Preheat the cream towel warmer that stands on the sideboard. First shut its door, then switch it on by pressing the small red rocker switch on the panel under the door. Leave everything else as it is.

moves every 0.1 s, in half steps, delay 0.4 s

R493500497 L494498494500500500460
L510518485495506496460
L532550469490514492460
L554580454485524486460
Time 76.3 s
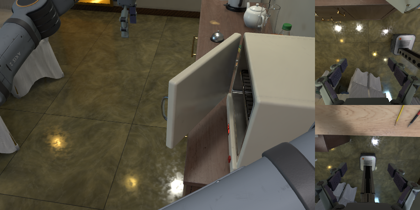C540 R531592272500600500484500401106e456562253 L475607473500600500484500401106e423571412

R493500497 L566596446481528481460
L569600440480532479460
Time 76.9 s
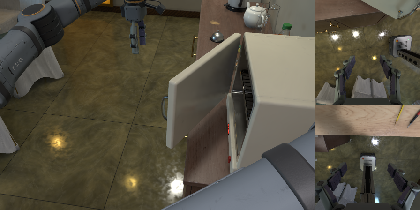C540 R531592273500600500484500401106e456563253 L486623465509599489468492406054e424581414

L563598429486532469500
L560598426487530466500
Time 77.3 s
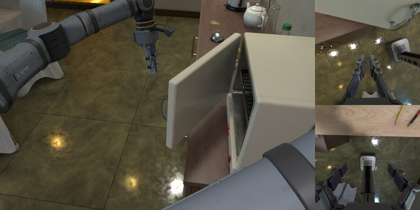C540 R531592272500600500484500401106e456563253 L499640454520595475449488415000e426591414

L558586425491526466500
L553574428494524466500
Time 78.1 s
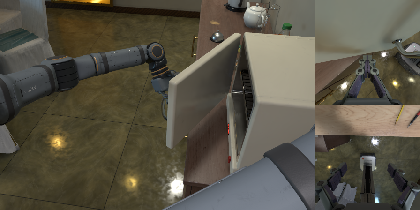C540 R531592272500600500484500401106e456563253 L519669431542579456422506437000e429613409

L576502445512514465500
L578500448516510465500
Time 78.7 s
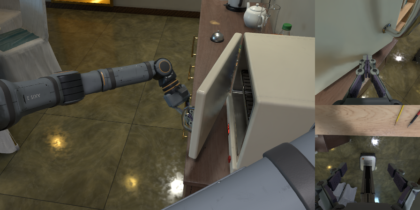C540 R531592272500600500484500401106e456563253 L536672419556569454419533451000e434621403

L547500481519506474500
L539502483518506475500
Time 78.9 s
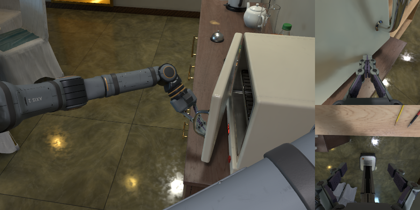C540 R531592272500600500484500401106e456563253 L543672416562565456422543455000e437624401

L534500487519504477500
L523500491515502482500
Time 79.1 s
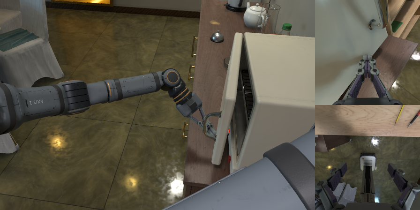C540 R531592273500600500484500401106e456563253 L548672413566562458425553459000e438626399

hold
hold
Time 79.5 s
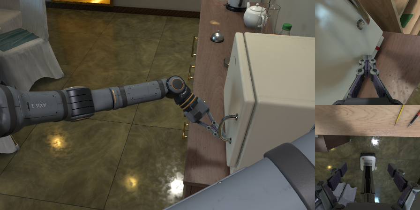C540 R531592272500600500484500401106e456563253 L555673411573557462432566468000e441628396

L480514498503506501500
L465534496507514500500
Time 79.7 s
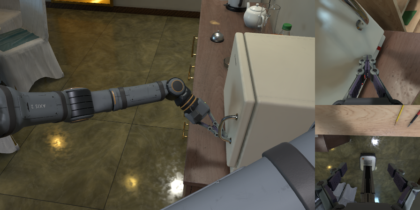C540 R531592273500600500484500401106e456563253 L555673411574556463433568469000e441628395

L460554484512518497500
L472560473515516493500
L490562460515512491500
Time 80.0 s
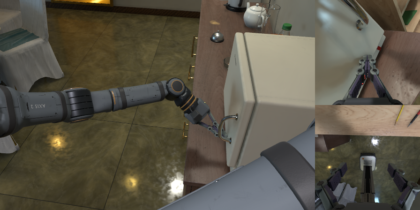C540 R531592273500600500484500401106e456563253 L555673411574556463433568469000e441628396

L507558454515510486500
L521544457515506486500
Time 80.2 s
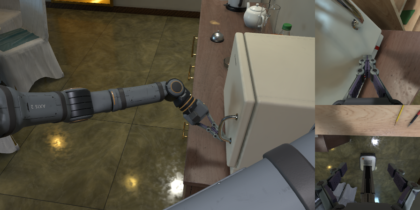C540 R531592272500600500484500401106e456563253 L552677411572557461432568474000e439629396

L530530465513502487500
L533514478508500490500
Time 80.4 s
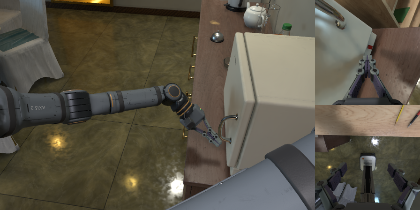C540 R531592273500600500484500401106e456563253 L550682409571557460432571480000e438632394

L529502487
L519496493
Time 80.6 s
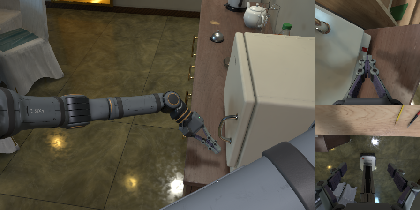C540 R531592273500600500484500401106e456563253 L551688405573556460435574485000e440634391

L506496494
L486494499499502503500
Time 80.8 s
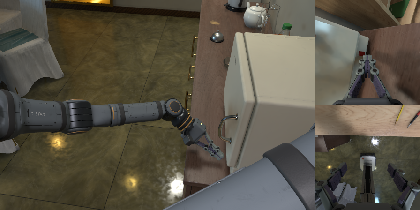C540 R531592272500600500484500401106e456563253 L554690402574555462437577489000e442635388

L463490504497504507500
L441476510495508508500
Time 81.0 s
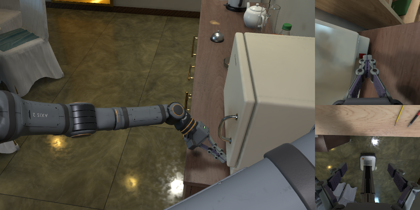C540 R531592273500600500484500401106e456563253 L557691402575554462439578489000e445635387

L428462516494512509540
L419450521492516510540
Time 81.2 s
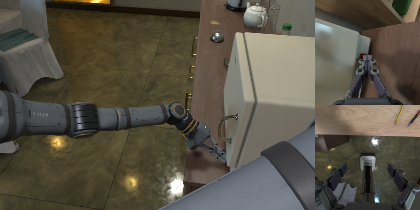C540 R530592273500600500484500401106e456563253 L557691402575554462438578489000e445634387

L414448524492516510540
L411456523493516511540
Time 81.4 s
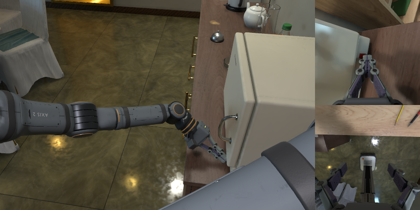C540 R531592272500600500484500401106e456563253 L554691402573555461437577490000e441635390

L413466522493516511540
L415476521495516510540
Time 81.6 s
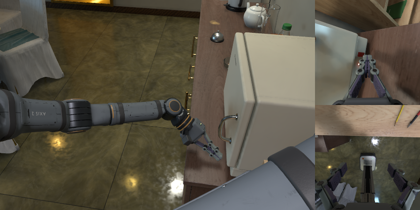C540 R531592272500600500484500401106e456563253 L548687403571556457434575491000e435633395

L423484519495514510540
L444490513497508507540
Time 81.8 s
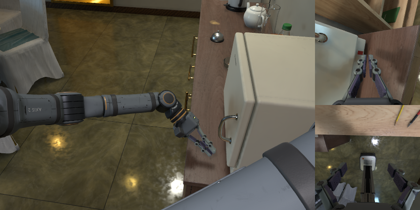C540 R531592273500600500484500401106e456563253 L541683406567558453432573492017e429629401

L470492504498504504540
hold
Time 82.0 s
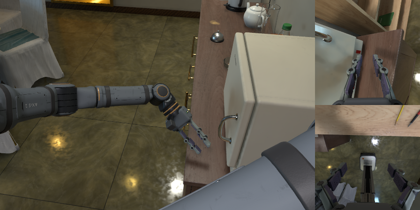C540 R531592273500600500484500401106e456563253 L534681408563559449429570494045e425625405

hold
hold
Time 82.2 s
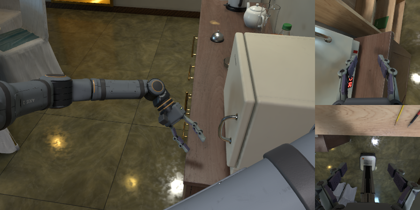C540 R531592272500600500484500401106e456563253 L528680410559560446427568495073e423621407

L495496499
hold
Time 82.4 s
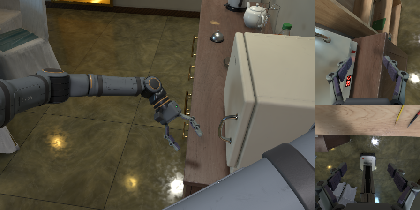C540 R531592272500600500484500401106e456563253 L526680410558560445426567496100e422620408

hold
hold
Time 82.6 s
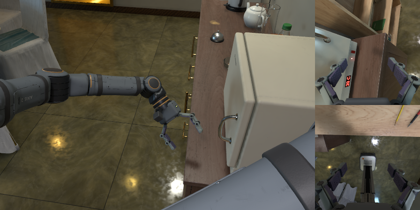C540 R531592272500600500484500401106e456563253 L526680410558560445426567496106e422620408

hold
hold
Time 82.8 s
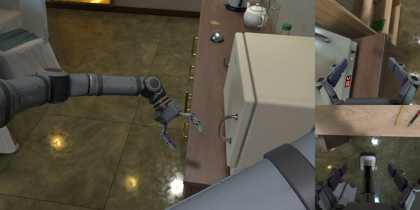C540 R531592272500600500484500401106e456563253 L526680410558560445426567496106e422620408

hold
hold
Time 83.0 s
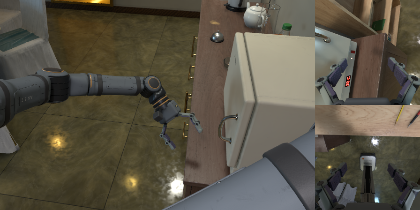C540 R531592273500600500484500401106e456563253 L526680410558560445426567496106e422620408

hold
hold
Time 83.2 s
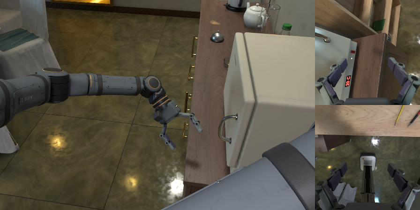C540 R531592273500600500484500401106e456563253 L526680410558560445426567496106e422620408

hold
hold
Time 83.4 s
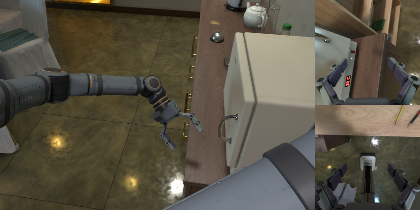C540 R531592272500600500484500401106e456563253 L526680410558560445426567496106e422620408

hold
hold
